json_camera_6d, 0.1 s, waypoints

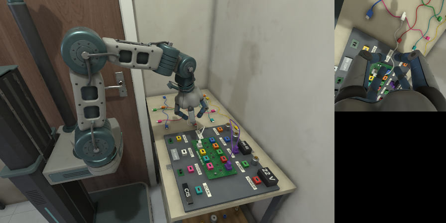R 110 18 748, 24 66 72, 97 -16 -17, 36, tips 0 -28 157, 27 0 157, 0 27 157, -27 0 158. Base. Camera 562, -5 -83 -56
{"arm": {"position": [0.110, 0.018, 0.748], "rotation": [-0.002, -0.736, 0.677, 0.972, -0.161, -0.173], "gripper": 0.036, "thumb": [0.000, -0.028, 0.157], "index": [0.027, 0.000, 0.157], "middle": [0.000, 0.027, 0.157], "ring": [-0.027, 0.000, 0.158]}, "base": [0.000, 0.000, 0.000]}

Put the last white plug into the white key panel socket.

{"arm": {"position": [0.112, -0.009, 0.787], "rotation": [-0.698, -0.494, 0.519, 0.706, -0.598, 0.380], "gripper": 0.036, "thumb": [0.000, -0.027, 0.157], "index": [0.027, 0.000, 0.157], "middle": [0.000, 0.027, 0.157], "ring": [-0.028, 0.000, 0.158]}, "base": [0.000, 0.000, -0.001]}
